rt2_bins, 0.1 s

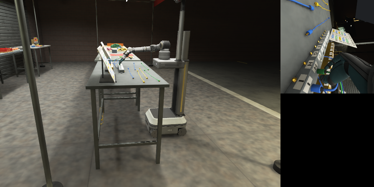R 578 -106 881, 61 -2 -79, 23 96 15, 10, tips 13 23 105, 13 56 106, 5 37 62. Base. Camera 682 2098 1203, -15 -94 -31, -99 15 2

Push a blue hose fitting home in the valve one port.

0 128 128 130 128 128 128 222 128 128 128 128 128 128 128 128 128 128 128 128
